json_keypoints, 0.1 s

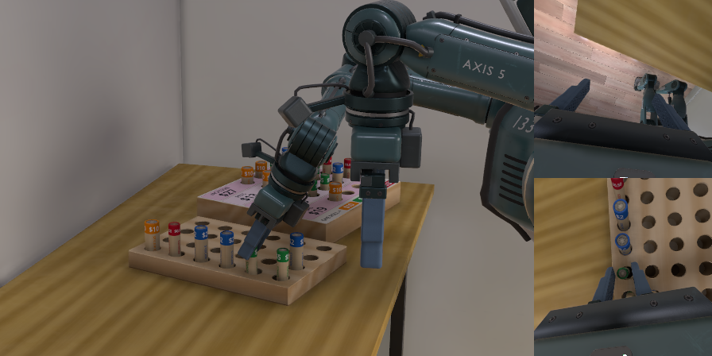R 519 -11 74, 46 -12 -88, -25 -97 0, 30. L 328 432 264, 0 0 -100, 0 -100 0, 110. Base. Camera 328 1312 583, 12 -95 -28, -99 -13 0
{"right": {"points": [463.5, 3.5, 179.2, 525.6, 12.7, 73.9, 513.0, -35.4, 74.0]}, "left": {"points": [327.9, 432.0, 384.4, 327.9, 366.9, 264.5, 327.9, 496.9, 264.3]}, "base": [0.0, 0.0, 0.000]}

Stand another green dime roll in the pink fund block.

{"right": {"points": [463.6, 3.3, 171.5, 525.8, 12.6, 66.4, 513.1, -35.4, 66.4]}, "base": [-0.2, -0.1, 0.000]}
